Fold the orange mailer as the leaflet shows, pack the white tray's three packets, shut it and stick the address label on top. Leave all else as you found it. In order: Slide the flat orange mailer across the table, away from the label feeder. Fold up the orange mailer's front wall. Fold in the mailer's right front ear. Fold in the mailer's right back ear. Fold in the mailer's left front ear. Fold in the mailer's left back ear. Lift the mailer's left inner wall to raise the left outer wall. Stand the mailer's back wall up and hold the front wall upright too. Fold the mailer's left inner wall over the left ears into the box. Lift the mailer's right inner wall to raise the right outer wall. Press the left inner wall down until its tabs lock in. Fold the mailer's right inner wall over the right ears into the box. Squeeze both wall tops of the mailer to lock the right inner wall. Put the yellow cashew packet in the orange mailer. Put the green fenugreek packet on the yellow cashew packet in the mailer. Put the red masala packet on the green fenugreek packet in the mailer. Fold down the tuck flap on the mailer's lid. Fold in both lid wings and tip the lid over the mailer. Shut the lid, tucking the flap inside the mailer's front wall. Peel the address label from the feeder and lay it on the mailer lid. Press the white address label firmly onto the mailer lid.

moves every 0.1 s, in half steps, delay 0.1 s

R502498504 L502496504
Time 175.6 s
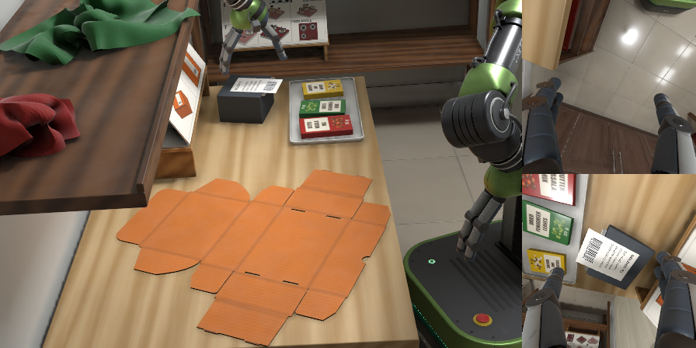C532 R481695691500600500405500469126t500425646i512574647m488574647e541609711 L582696502500600500595500531126t500575645i512426647m488426647e604605566

Lt500502499i500498499m500498499
Lt500510495i500490495m500490495
R503498502 Lt500520488i500480489m500480489
Lt500524483i500475484m500475484
Lt500519486i500480486m500480486
Lt500511491
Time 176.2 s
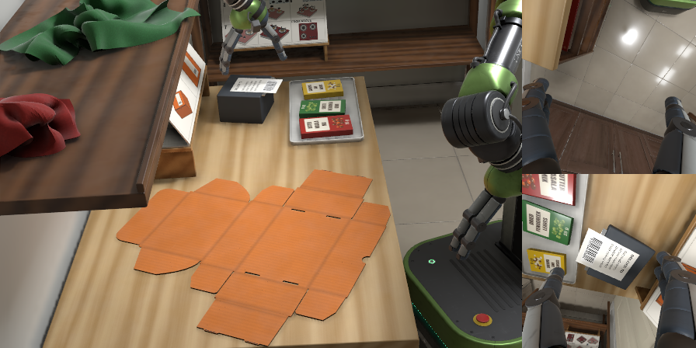C532 R481695691500600500405500469126t500425646i512574647m488574647e541609711 L582696502500600500595500531126t500596633i512405635m488405635e604604566

hold
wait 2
Rt500498499i500503499m500503499
Rt500490495i500510495m500510495
Rt500480488i500520488m500520488
Rt500476483i500524484m500524484
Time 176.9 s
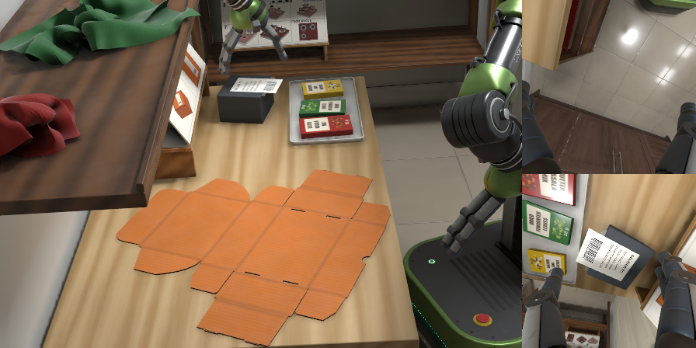C532 R481695691500600500405500469126t500420643i512579644m488579644e541609711 L582696502500600500595500531126t500603627i512398629m488398629e604604566

Rt500481486i500520486m500520486
Rt500489491
hold
hold
R503498495499498502500t500501500i500499500m500499500 L495498509499504502500t500499500i500501500m500501500
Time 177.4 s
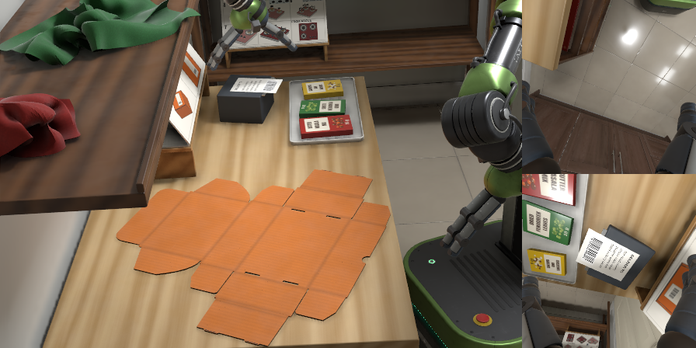C532 R481695691500600500405500469126t500397627i512602629m488602629e541609711 L582696502500600500595500531126t500603627i512398629m488398629e604604566

R513506454497490512500t500501501i500499501m500499501 L460500525500520504500t500498502i500501501m500501501
R525512408493482524500t500508506i500493505m500493505 L420502545500538507500t500492507i500506505m500506505
R537516375489474533500t500506504 L393502562500552507500t500494504i500506504m500506504
R545514366486472538500t500509506i500491506m500491506 L387502572499558509500t500492505i500509505m500509505
R556512368483472544500t500501500i500499500m500499500 L390500579499558509500t500499501i500501501m500501501
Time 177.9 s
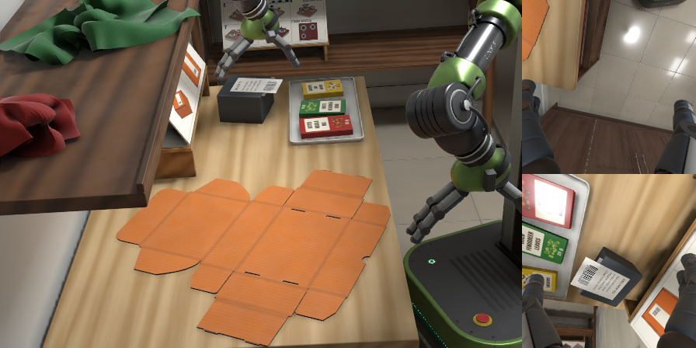C532 R486698671483598493412482456126t500405633i512595634m488595634e554617706 L564697511496600501600504504126t500595633i512405634m488405634e599609575

R566508374481472547500t500509505i500493504m500493504 L393500585500560507500t500487508i500510506m500510506
R578502381479472548500t500506504i500496502m500496502 L400498594500560507500t500501499i500499499m500499499
R587498389473472549500t500512509i500490507m500490507 L404496599501560505500t500491504i500508504m500508504
R602492403470470550500i500487508m500487508 L411496603500560504500t500502499i500501500m500501500
R615488417467470548500t500510507i500487508m500487508 L413494607500562504500t500501499i500501500m500501500
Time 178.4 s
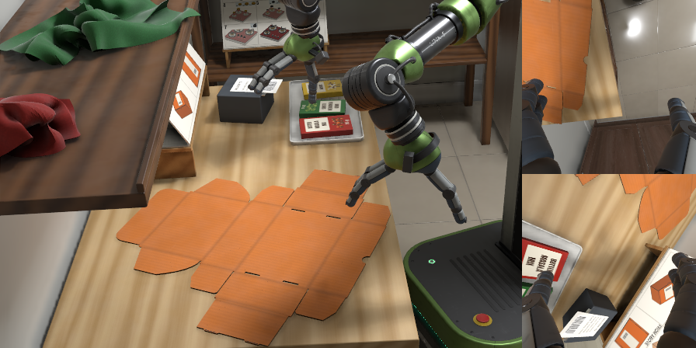C532 R502698643453583471436445446126t500416641i512585640m488585640e580630709 L541697531493600504591508458126t500588637i512411637m488411637e594616589

R627482439466470545500t500503501i500494503m500494503 L420494611498564503500
R635480457465470540500t500512505i500492503m500492503 L426492616499564502500
R642480480467470532500t500505502i500498501m500498501 L433490621499564502500
R644482497471472525500t500509502i500491502m500491502 L438488624497564501500
R644484516475472518500i500491502m500491502 L446488629496566500500
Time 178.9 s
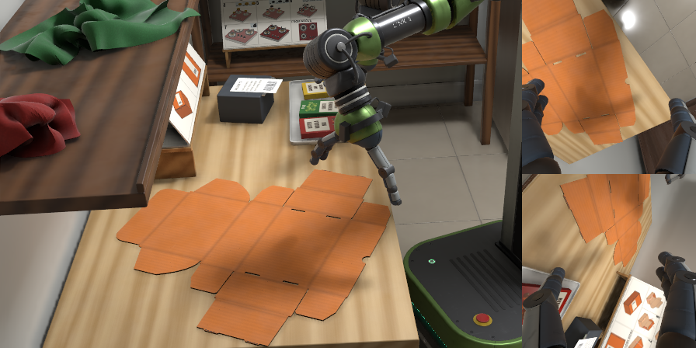C532 R532694634442557441468418453126t500427646i512574645m488574645e604636731 L524695556495600507559509420126t500591635i512410636m488410636e593621605

R642486531477472512500t500508500i500488501m500488501 L453486630496566500500
R638490545480472507500t500506501i500496501m500496501 L461484632494568499500
R635492555484474504500t500513502i500490502m500490502 L467482634494568499500
R631494566488474500500t500505500i500494500m500494500 L476480635492570498500
R625494575490474497500t500509499i500489500m500489500 L482480627492566498500
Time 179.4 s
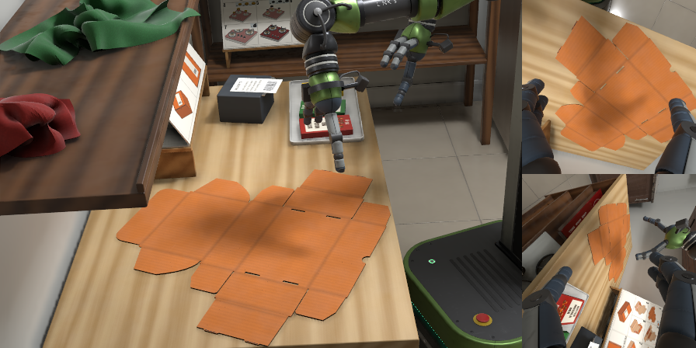C532 R563691643453544424481410460102t500441647i512560648m488560648e613632759 L515692586499600503510503401126t500591635i512410636m488410636e598626619

R619494585494474494500t500507498i500491499m500491499 L492486588494546499500
R608494585497476493500t500504500i500500499m500500499 L498492543
R573496562499484495500t500510500i500491500m500491500
Rt500503500i500497500m500497500
Rt500509500i500493501m500493501
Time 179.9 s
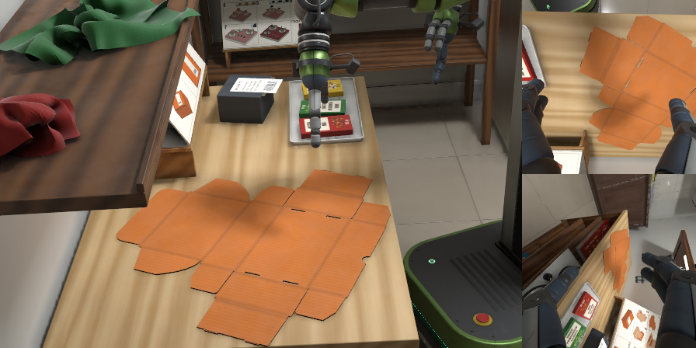C532 R583690659466544416484410460082t500451646i512550647m488550647e611623779 L513690597500600500490500400126t500591635i512410636m488410636e601628623

Rt500521497i500484499m500484499 L502500497500500500500
Rt500498500i500501500m500501500
hold
L503498502
R504500500 L503498502
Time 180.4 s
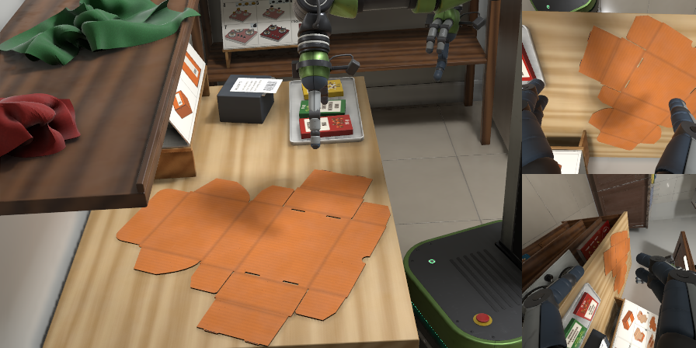C532 R583690658467544416484410460081t500451646i512549647m488549647e611623779 L513690597500600500490500400126t500591635i512410636m488410636e601628623

R506500501 L505498503
hold
hold
L503498499
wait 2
R503504499 L503502499
R503516499e504518498 L503514499e500516500
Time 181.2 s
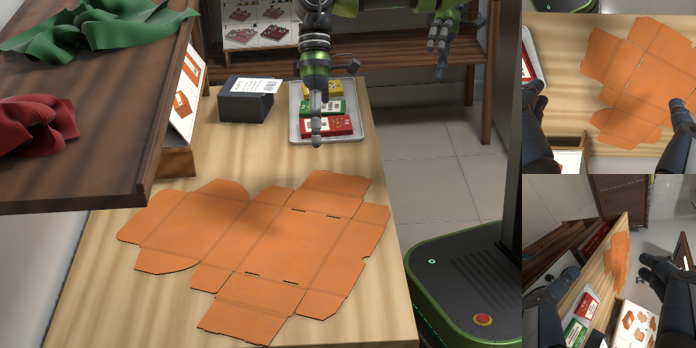C532 R584690659467544416484410460084t500449646i512550647m488550647e610623779 L514690597500600500490500400126t500591635i512410636m488410636e601628623

R503534499e504536498 L502534501e500534500
R501550498e504550498 L502550501e500548500
R501560498e502554497 L500560500e498550499
R502558501e504552498 L501556498e498550499
R502554501e503550499 L503552499e500550500
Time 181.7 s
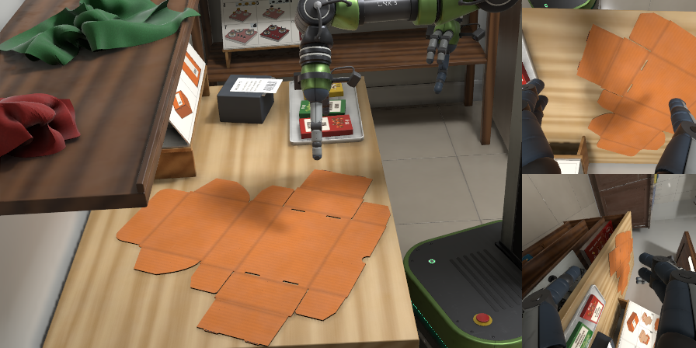C532 R584700659467544416483410459084t500449646i512550647m488550647e610633779 L514700597500600500490500400126t500591635i512410636m488410636e601637623

R502546501e503550499 L503546499e500550500
R503536499e503548502 L503536499e502550501
hold
hold
hold
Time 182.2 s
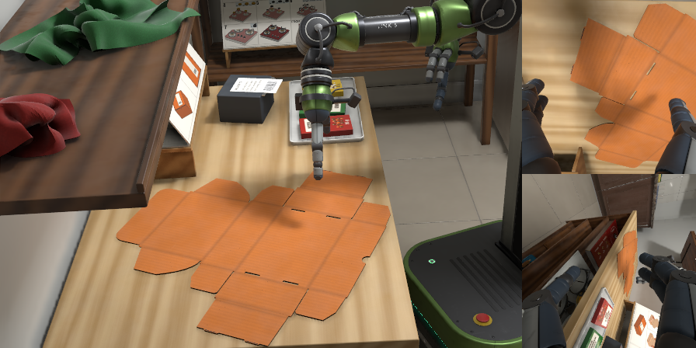C532 R584708659467544416483410460084t500449646i512550647m488550647e611641779 L514708597500600500490500400126t500591635i512410636m488410636e601646623

L502500501
hold
hold
B500501499
B501506496
B503516491
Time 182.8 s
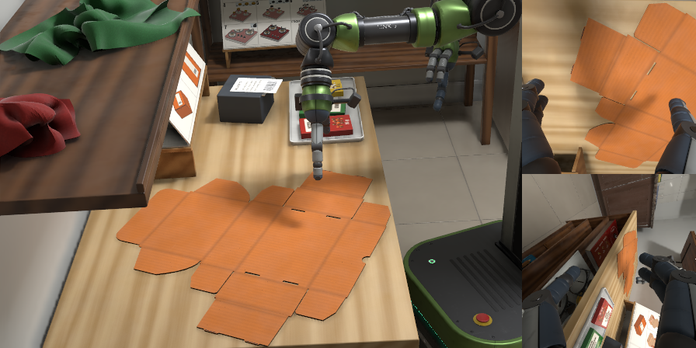C532 R584708658466544416483410460084t500449646i512550647m488550647e611641778 L513708597500600500490500401126t500591635i512410636m488410636e601646623

B505527485
B507537479
B509545474
R503500495 B511553470
B512558467
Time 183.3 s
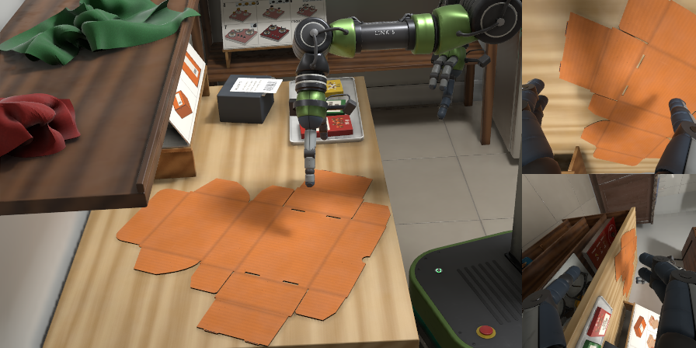C532 R584708644460544419481410461084t500449646i512550647m488550647e621641759 L509708588500600500483500402126t500591635i512410636m488410636e598646604

B513562464
B514564463
B514564463
B513562463
B513560465
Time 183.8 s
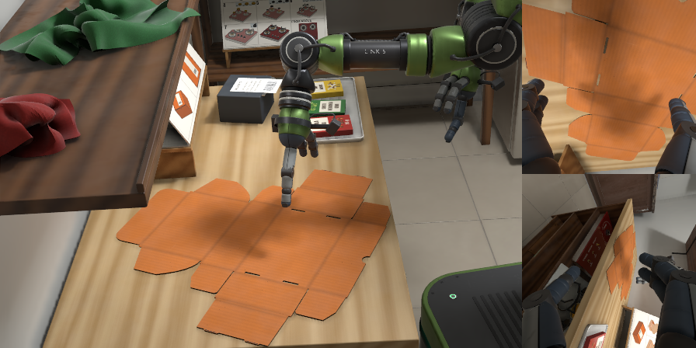C532 R581708617450544426475410464084t500449646i512550647m488550647e634641726 L500708572500600500469500405126t500591635i512410636m488410636e589646576

B512555468
B510548472
B508540477
B506531482
B504521487
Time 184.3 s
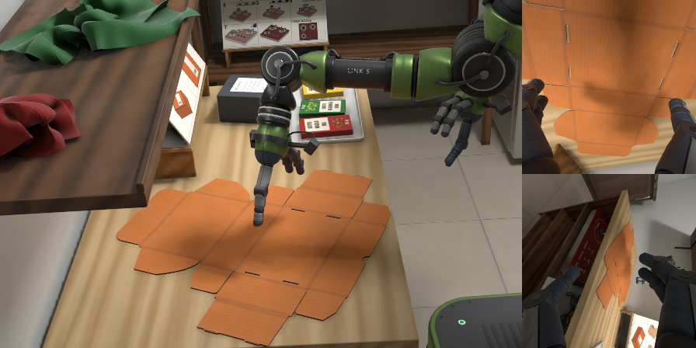C532 R576708596442544432471410467084t500449646i512550647m488550647e640641701 L490708560500600500459500409126t500591635i512410636m488410636e581646556

B501511494
hold
hold
hold
hold
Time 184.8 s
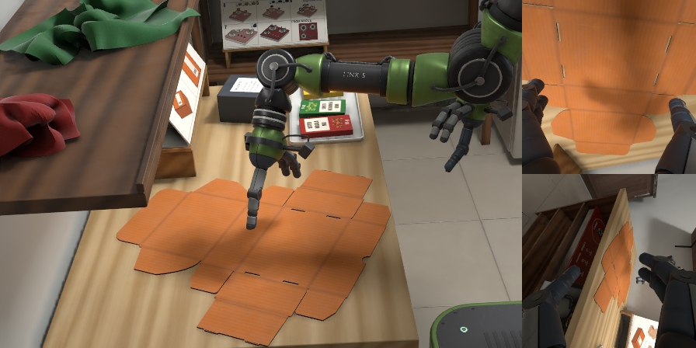C532 R576708594441544432471410467084t500449646i512550647m488550647e641641698 L489708559500600500457500410126t500591635i512410636m488410636e580646554

hold
hold
hold
hold
hold
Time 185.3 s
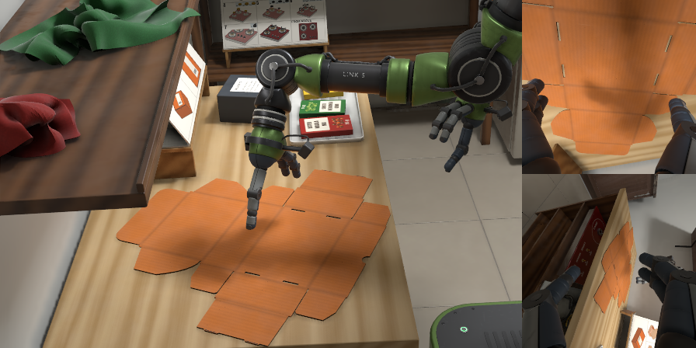C532 R576708593441544432471410467084t500449646i512550647m488550647e641641698 L489708559500600500458500409126t500591635i512410636m488410636e580646554

R503504502t500504500i500496500m500496500 L501532498
R503508502t500508500i500492500m500492500 L499566495
R505510503t500503500i500498500m500498500 L498588492
R505510503t500513499i500490500m500490500 L497584493499502502500
R505510503t500504500i500496500m500496500 L500570496
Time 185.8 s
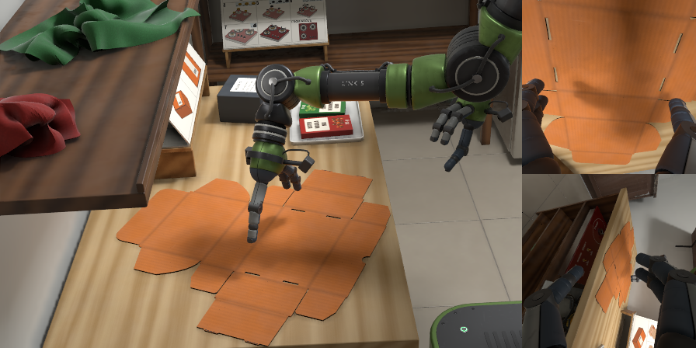C532 R576709594441544432471410467074t500455646i512545647m488545647e641641698 L489719558501600500457500410126t500591635i512410636m488410636e578645555

R507512504t500507500i500492500m500492500 L502558497
R508512502t500505500i500490500m500490500 L503546499
R508512502t500509500i500491500m500491500 L500536500
R505510503t500505499i500496499m500496499 L500522500
R505510503t500511497i500492498m500492498 L508512498500498500500
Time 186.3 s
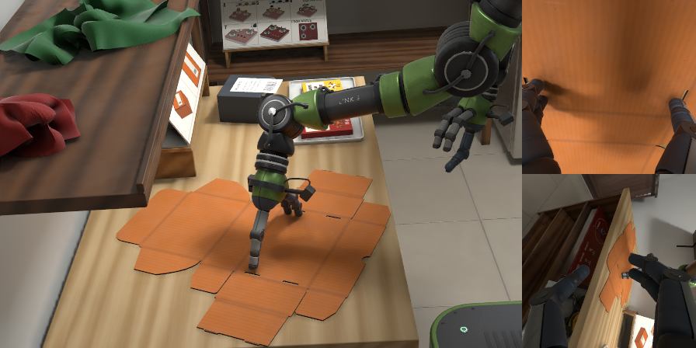C532 R577712595441544432471410467050t500466646i512533647m488533647e640641699 L488730558500600500457500410126t500592634i512409635m488409635e574643555

R502510504t500503500i500496500m500496500 L533510499499488502500
R502510504t500504500i500496500m500496500 L562510497498480499500t500498501
Rt500502502i500496501m500496501 L587510498498472499500t500495503i500504502m500504502
Rt500504500i500496500m500496500 L597510497498470499500t500491505i500507504m500507504
Rt500504500i500495500m500495500 L601510495498470499500t500490506
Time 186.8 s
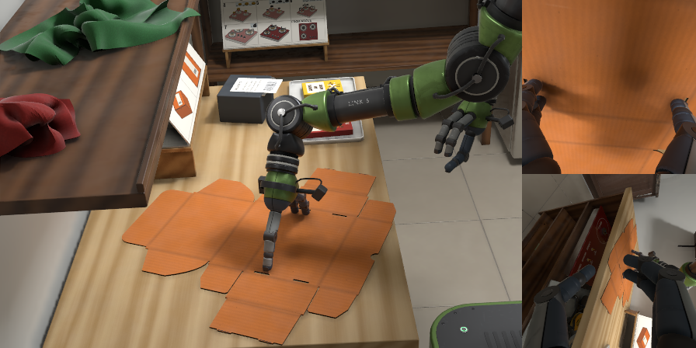C532 R578714596441544432471410467037t500473645i512527647m488527647e640641699 L497730558499600500468500405126t500592634i512409635m488409635e584648554

Rt500509497i500493498m500493498 L601510495498470499500i500507504m500507504
Rt500519494i500485496m500485496 L601512495498470499500t500492505
Rt500503500i500498500m500498500 L598514496499470497500
Rt500494503i500503502m500503502 L598514496498470496500i500504503
L598514496499470497500t500495503m500504503
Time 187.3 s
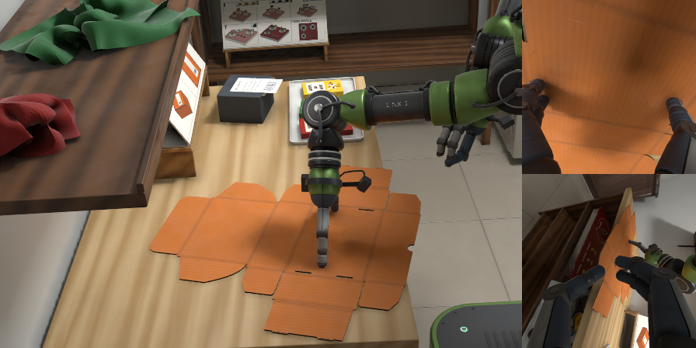C532 R578714596441544432471410467015t500485643i512517645m488517645e641641699 L517730558498600500490500400126t500588636i512412637m488412637e600652550

Ri500504501m500504501 L601514495499470497500t500496502i500503502m500503502
L596514495499470497500t500497502
Rt500499500 L570514495t500498501i500502501m500502501
L540514496500490496500t500499501m500502501
Lt500499501m500501501
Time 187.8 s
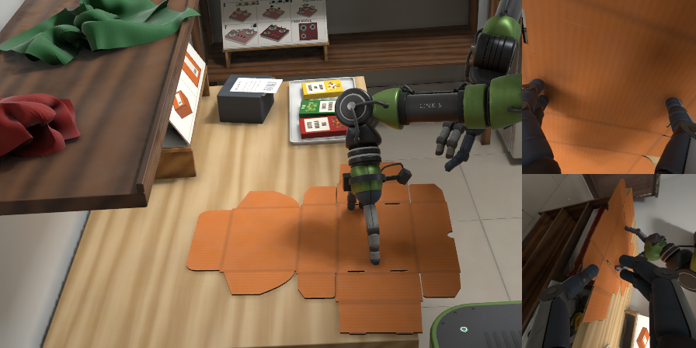C532 R578714596441544432471410467029t500476646i512523647m488523647e641641699 L533730558498600499509500400126t500588636i512411636m488411636e612654547

Lm500502501
hold
hold
hold
R500498496 Lt500499501i500501501m500501501
hold
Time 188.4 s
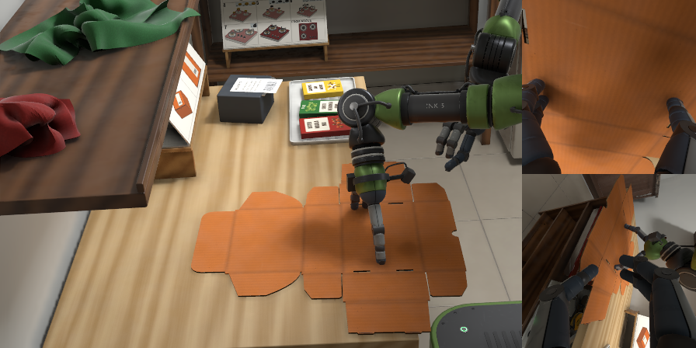C532 R578714596441544432471410467030t500476646i512523647m488523647e640641699 L534730558499600500510500401126t500589636i512411636m488411636e611654547

hold
R499500497 Lt500499500
Lt500499500i500501501m500501501
Lt500501500
Lt500499501
L510512499498498499500t500496503i500504503m500504503
L512512503498496499500t500496502i500503502m500503502
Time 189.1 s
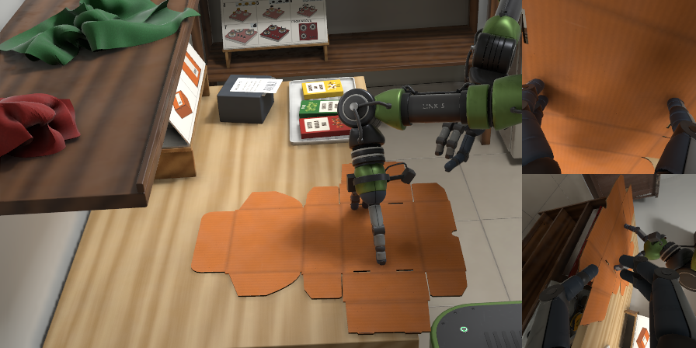C532 R578714595441544432471410467030t500476646i512523647m488523647e640641699 L534730558499600500510500401126t500590636i512410636m488410636e611654547

L512514507499494497500t500498501
L513514510499492497500t500499501i500501501m500501501
L512514512499492497500t500499501
L512512512498492499500t500499501
hold
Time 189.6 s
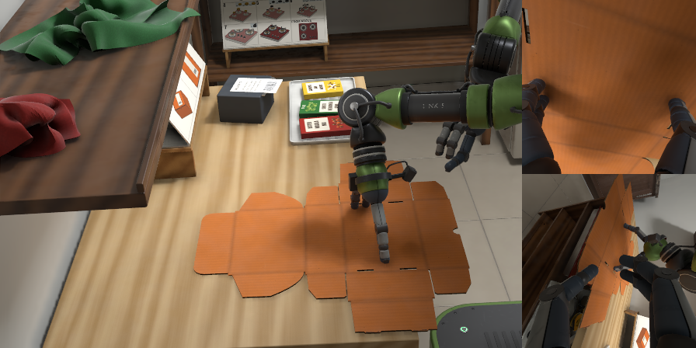C532 R578714595441544432471410467030t500476646i512523647m488523647e640641699 L535730559499600500515501401126t500592635i512411637m488411637e611654547

L509512505497496498500t500498501i500499500m500499500
hold
hold
hold
R518534481501500498500 L503494502t500491505i500506503m500506503
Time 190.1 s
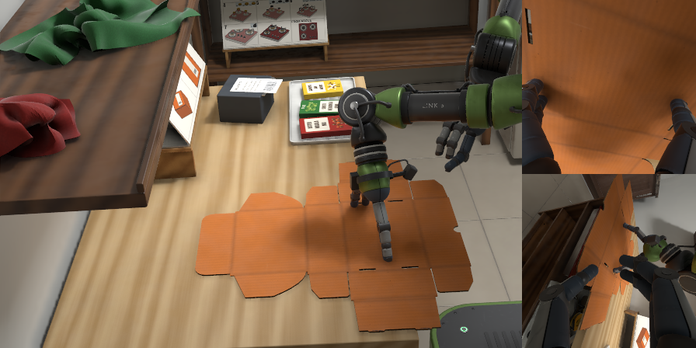C532 R578714595441544432471410467030t500476646i512523647m488523647e640641699 L536730560499600500517501401126t500593634i512409636m488409636e611654547

R532568461504500498500 L502478501t500481510i500515507m500514507
R525584454499500502500 L491468495499502495500t500469513i500524510m500524510
R501574459494500506500 L479466488500504493500t500467510i500525509m500525509
R476548462 L464472478502508489500t500463509i500531510m500531510
R459524459496500502500 L451478473502510485500t500507500i500499502m500499502
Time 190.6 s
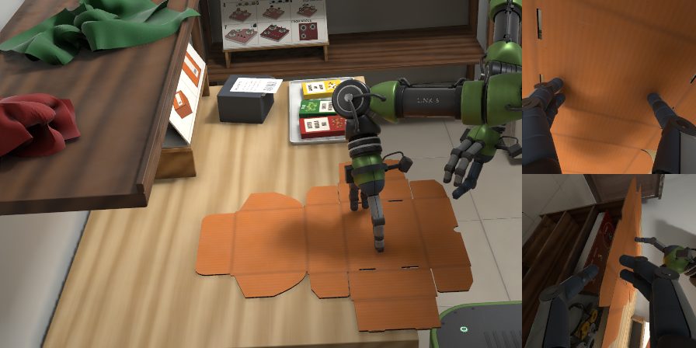C532 R580729587440541432473409469030t500476646i512523647m488523647e630646691 L532725559503600500514500401101t500555648i512437647m488437647e608654548

R447508457 L441482470503512483500t500518497i500491499m500491499
R444502457 L438486468502514480500t500517495i500491497m500491497
R459498471 L438490468501514482500
R479498485 L440494469503514483500
L447496471502512485500t500496500i500504500m500504500
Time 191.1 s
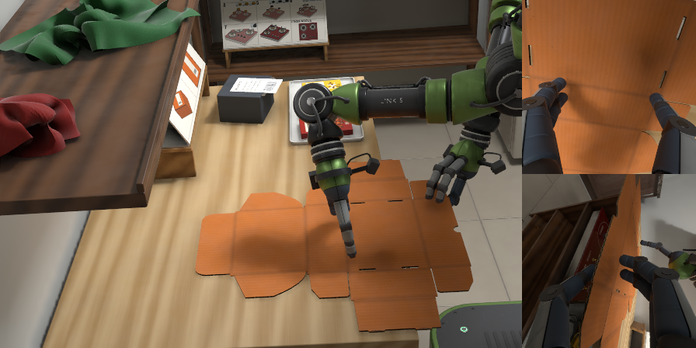C532 R570729579440541432473409470030t500476646i512523647m488523647e631650681 L519722551518598502504501400118t500568645i512433647m488433647e591650551

L454500475503510488500t500495500i500504500m500508500
L463506480501508491500t500495500i500504500m500504500
L470510484501506494500t500492500i500507500m500506500
L479516488500504496500t500497501i500502500m500501500
L489520491t500485501i500511501m500511501
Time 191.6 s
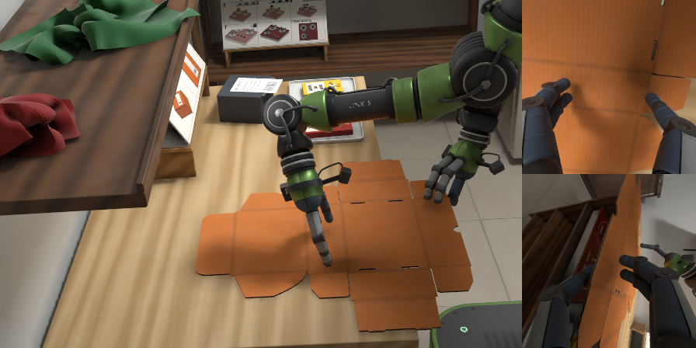C532 R569729579440541432473409470030t500476646i512523647m488523647e631650680 L511724547526597502498502400103t500560646i512440647m488440647e579646551

L495524492t500496500i500504500m500504500
R502492501 L496522495
R500458500 L499516497t500500499
R496422500 Lt500488500i500509501m500509501
R484396500503500499500 Lt500482499i500514500m500514501
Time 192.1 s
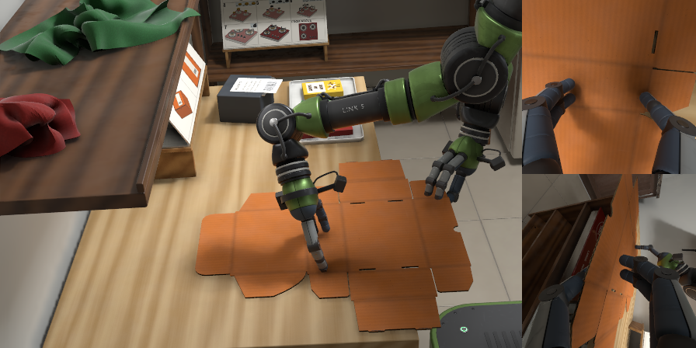C532 R570723579440541432473409470030t500476646i512523647m488523647e633649682 L510726546526597502498503400091t500553646i512446647m488444646e576644551

R473388498504500498500 Lt500485500i500512500m500514501
R463390499t500501499 Lt500492500i500505499m500513500
R452392499501500498500 Lt500500501i500498500m500509501
R442398500501500498500t500502499 Lt500503501i500495500m500507501
R431404498503500499500t500503499 Lt500504501i500494500m500505501
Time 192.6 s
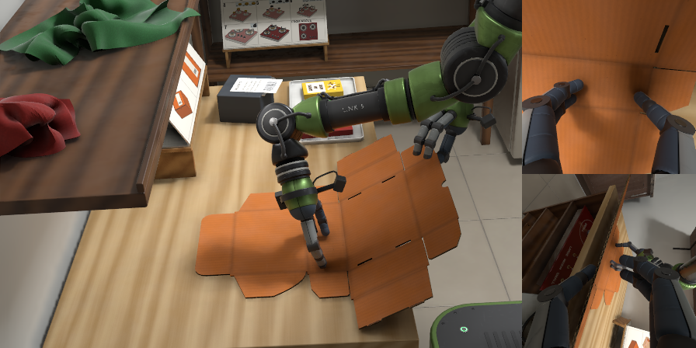C532 R561699580441543432471410468032t500474646i512523647m488523647e638648682 L509726546525597502498502400078t500545645i512455647m488446646e576644551

R423412501504500498500 Lt500505501i500495500m500504501
R414420500 Lt500506500m500503501
R406430502504502498500t500504499 Li500497500m500502501
R398440500 Lt500507500
R392452501504502498500
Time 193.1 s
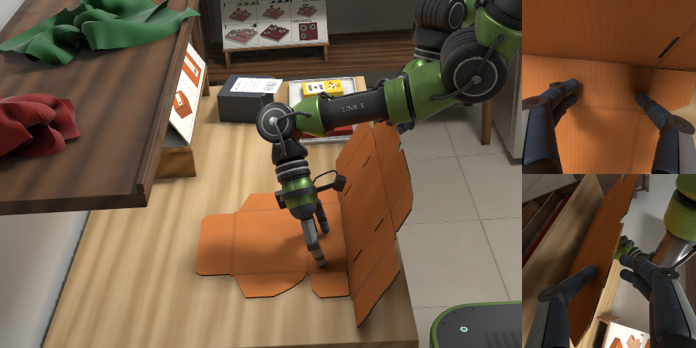C532 R542682580441546433470411466030t500476645i512523647m488523647e633652667 L509726546525597502498502400081t500546646i512449647m488447646e576644551

R401464502t500503500 Lm500501501
R468490499
R546516497499500502500 Li500499500
R601540495t500501500
R614552496496500502500
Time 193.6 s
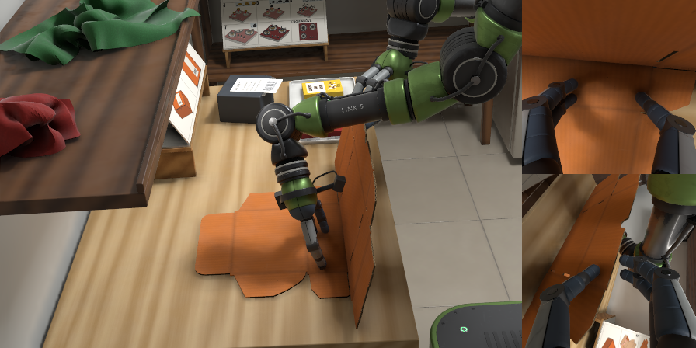C532 R539681580441546434469411465027t500479645i512523647m488523647e631653666 L509726546525597502498502400083t500547646i512448647m488446646e576644551

R609566497496500502500t500499501
R602572498496500502500t500498501 Lt500506500
R601572507
R602562517499498502500t500498500
R607546531499498502500
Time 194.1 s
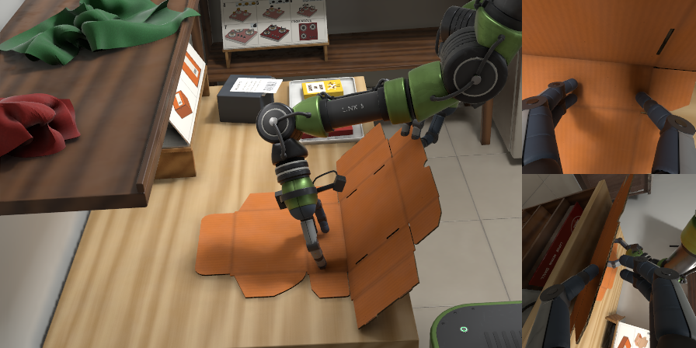C532 R563695581440544433471410467029t500476646i512523647m488523647e638648684 L509726546525597502498502400083t500548646i512448647m488447646e576644551

R606534537 L505510496
R583532521 L509488496
R552536499 L520462498499500502500m500501500
R535542481 L546444497499500513500t500503500i500498500m500501500
R530542476 L576442497497500524500m500499500
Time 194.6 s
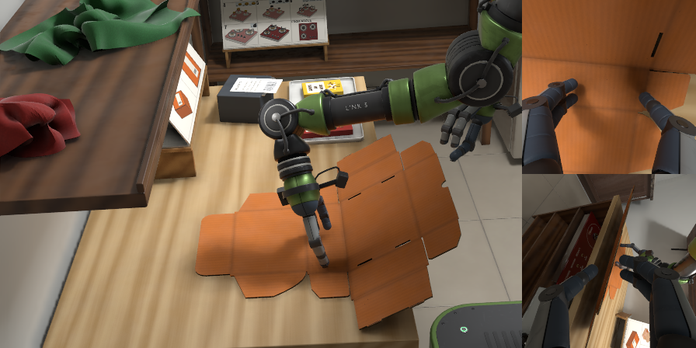C532 R579704584440544433471410467030t500476646i512523647m488523647e632644696 L512721546523597501498502400088t500553646i512448647m488448647e583647550

R530544476 L599460498498500527500m500499500
R529544478 L599482498499500525500
R522546478 L580510499500500516500
R516548481500500500500 L557532499499500509500
R509550482 L536546498
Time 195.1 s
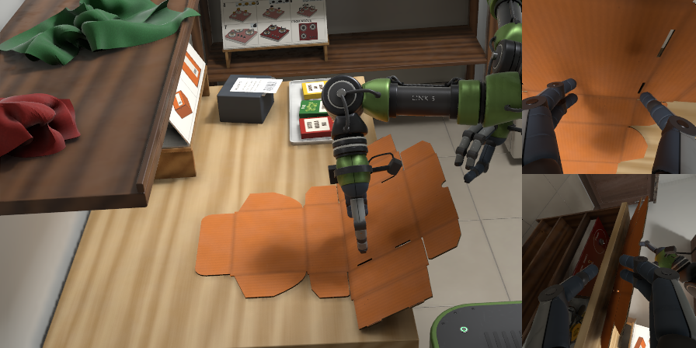C532 R585714579440543433472410467030t500476646i512523647m488523647e625646692 L530719546507600500498500400090t500554646i512447647m488447647e610654546

R504552486497500501500 L524552498
R500552488 L519552500
R496552491496500502500 L516548500
R495554492 L512532500
R492552493 Li500500499
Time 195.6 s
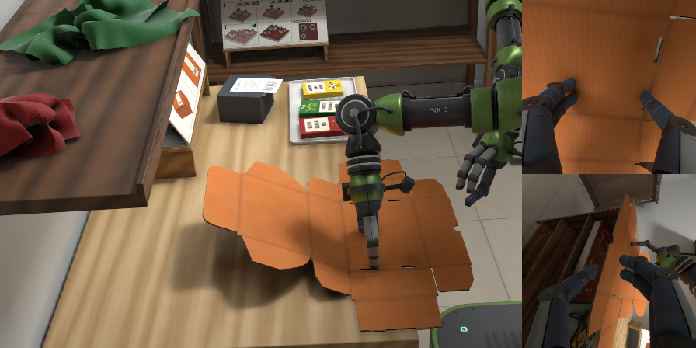C532 R584726577439541432473409470030t500476646i512523647m488523647e624649686 L533727546505600501497501400091t500554646i512447647m488447646e613654546

R493536496
R494516494500498500500
hold
R499500497 Lm500499502
hold
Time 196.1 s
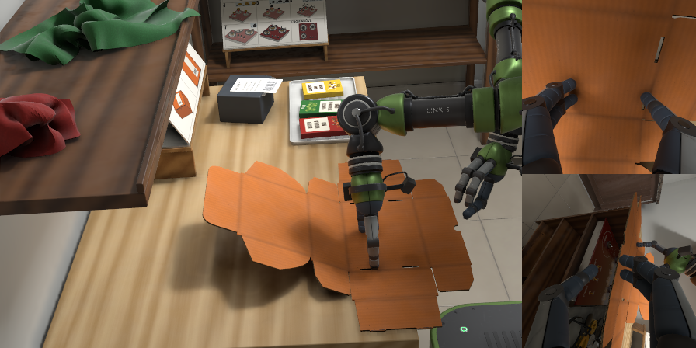C532 R584730576440540431473409470030t500476646i512523647m488523647e624650683 L533727546505600501497501400091t500555645i512447646m488447645e613654546

Lm500498502
Lt500499500
R497500501 Lm500498502
R496500500 Lm500498503
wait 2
L510526499
